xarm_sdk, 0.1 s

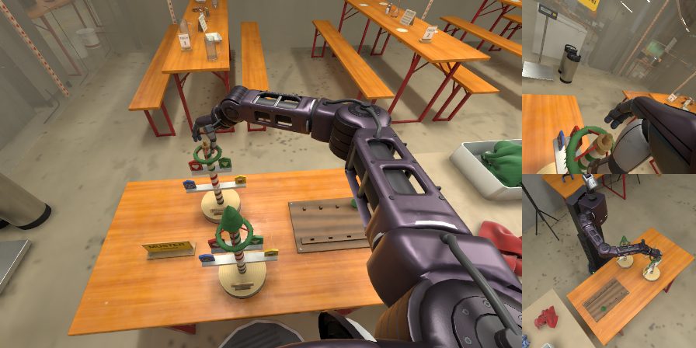R 633 -35 362, 0 22 -98, 89 45 10, 54, tips 12 6 105, 20 73 106, 6 73 106, -8 34 55, -18 33 49. Base. Head -20 50. Camera 125 -28 797, 60 -22 -77, -34 -94 0
arm.set_servo_cartesian([633.5, -35.3, 362.5, 174.1, -11.3, 118.3])
arm.set_gripper_position(574)
arm.move_thumb(12.3, 6.2, 104.9)
arm.move_index(20.1, 73.5, 105.8)
arm.move_middle(5.6, 72.9, 105.8)
arm.move_ring(-8.3, 34.1, 54.6)
arm.move_little(-18.2, 32.9, 49.0)
base.move(0.0, 0.0, 0.0)
head.move(-19.9, 50.0)

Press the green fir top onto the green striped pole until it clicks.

arm.set_servo_cartesian([629.5, -59.8, 388.7, 174.5, -11.0, 115.2])
arm.set_gripper_position(642)
arm.move_thumb(12.3, 2.4, 104.6)
arm.move_index(20.1, 76.5, 105.5)
arm.move_middle(5.7, 76.2, 105.6)
arm.move_ring(-8.3, 34.0, 54.8)
arm.move_little(-18.2, 32.9, 50.0)
base.move(-0.1, 0.0, 0.0)
head.move(-20.0, 50.0)
